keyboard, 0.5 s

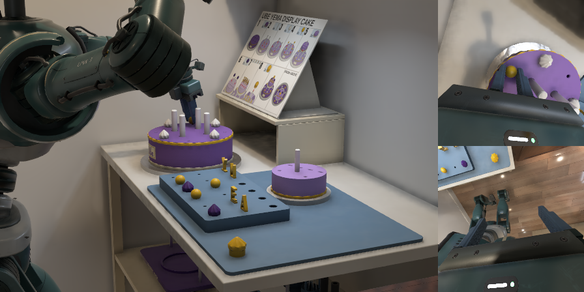R -102 182 1153, 0 100 0, 36 0 -93, 110. L -84 445 2018, 21 96 17, 61 1 -79, 23. Base. Camera 557, 0 26 97, 100 1 0

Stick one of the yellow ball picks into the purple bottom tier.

L> f4 z16
